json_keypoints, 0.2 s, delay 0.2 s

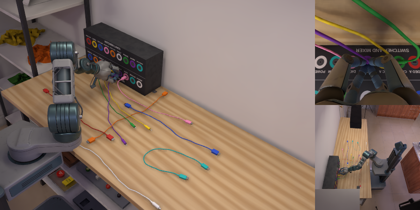R 709 153 73, 85 -2 -53, 39 70 60, 6, tips 0 -17 156, 17 0 156, 0 9 157, -8 0 157. Base. Camera -324 -940 1026, 63 48 -62, 64 -77 5
{"arm": {"points": [607.5, 155.5, 136.6, 704.1, 143.5, 65.3, 714.4, 161.6, 80.9], "thumb": [0.0, -16.5, 155.5], "index": [17.0, 0.0, 156.0], "middle": [0.0, 8.6, 157.3], "ring": [-8.0, 0.0, 157.3]}, "base": [0.0, 0.0, 0.000]}

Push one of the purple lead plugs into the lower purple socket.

{"arm": {"points": [616.2, 155.2, 128.8, 718.0, 144.8, 65.3, 725.1, 158.9, 77.6], "thumb": [0.0, 4.0, 143.4], "index": [-14.6, 0.0, 135.4], "middle": [0.0, -24.4, 131.1], "ring": [24.9, 0.0, 131.2]}, "base": [-0.1, 0.0, 0.000]}
